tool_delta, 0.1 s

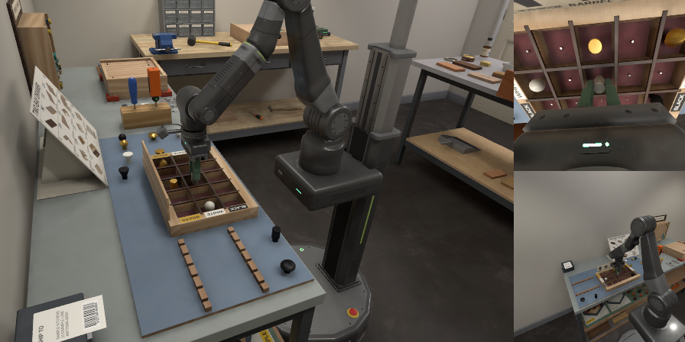R -148 593 942, 0 100 0, -42 0 91, 20. Base. Camera 660, 3 52 85, 100 -6 0

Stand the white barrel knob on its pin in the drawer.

R499499503500500500480 B500500500
